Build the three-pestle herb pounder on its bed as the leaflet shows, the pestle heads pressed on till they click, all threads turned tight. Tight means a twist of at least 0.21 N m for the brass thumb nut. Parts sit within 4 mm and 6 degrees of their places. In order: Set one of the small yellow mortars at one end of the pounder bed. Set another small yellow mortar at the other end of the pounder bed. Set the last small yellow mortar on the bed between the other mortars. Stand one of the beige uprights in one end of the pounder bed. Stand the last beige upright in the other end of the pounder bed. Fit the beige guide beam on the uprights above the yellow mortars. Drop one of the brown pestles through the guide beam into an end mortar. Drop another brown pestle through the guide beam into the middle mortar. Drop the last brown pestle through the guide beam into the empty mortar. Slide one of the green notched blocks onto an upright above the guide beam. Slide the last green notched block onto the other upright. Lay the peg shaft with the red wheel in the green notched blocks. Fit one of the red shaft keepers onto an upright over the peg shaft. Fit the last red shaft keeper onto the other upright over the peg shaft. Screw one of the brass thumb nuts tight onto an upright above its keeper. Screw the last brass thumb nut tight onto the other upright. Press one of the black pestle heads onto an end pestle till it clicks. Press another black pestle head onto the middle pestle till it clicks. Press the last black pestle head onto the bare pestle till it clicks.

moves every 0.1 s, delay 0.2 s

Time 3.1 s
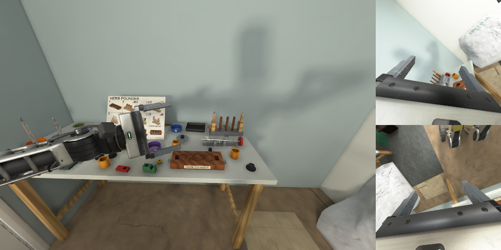C526 R591556273500600500404500526110e616500205 L494539331596492525517591463110e379548278

L512535438530532516500
L504542445529531518500
L496548455528530519500e510502517
L488551466527527520500e510498516
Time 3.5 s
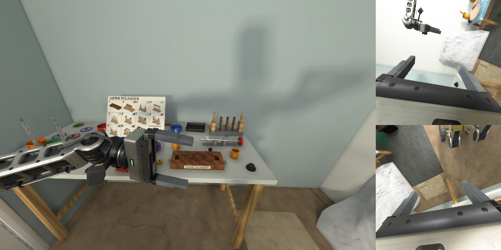C526 R591556273500600500404500526110e616500205 L501551303597513478488599506110e383551285

L482550477526525522500e511498517
L478548487525522522500e511498516
L475545497524520522500e510497515
L473539505523518522500e510495515
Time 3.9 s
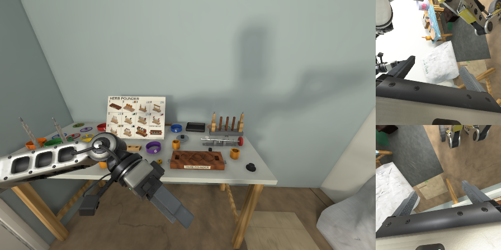C526 R591556273500600500404500526110e616500205 L496573290572554457471580552110e387552292

L472533511521515521500e510495513
L472527516520513520500e508496511
L474521519519511519500e510494512
L477515521518509517500e507494510
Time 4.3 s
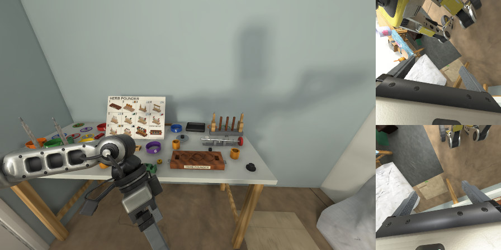C526 R591556273500600500404500526110e616500205 L484589292540585466468548581110e391550297

L479510521516507515500e506495508
L481507520513505513500e507494507
L484504517511504511500
L487502515510503509500
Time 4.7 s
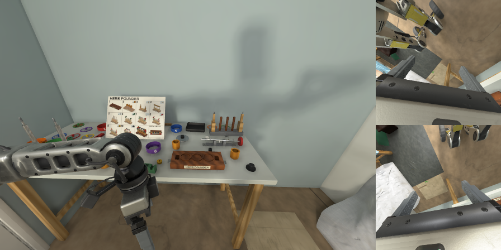C526 R591556273500600500404500526110e616500205 L474595301515598486471518594110e394548301

L490500511508503507500
L493500508505502505500
L497500504503501503500
L499500502
